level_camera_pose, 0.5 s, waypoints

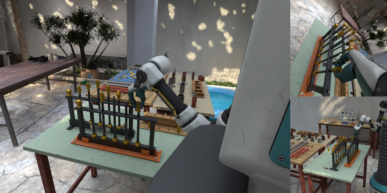R -20 318 678, 10 98 16, -80 -2 60, 14, tips 14 30 124, 23 57 126, 6 62 125, -10 43 56, -22 42 51. Base. Camera 585, 1 38 93, 100 -4 0
R495579419510598516420498560014t500500500i500500500m500500500r500500500l500500500 B500500500

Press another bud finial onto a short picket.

R495581419511598516420499560000t503526490i498489495m500486493
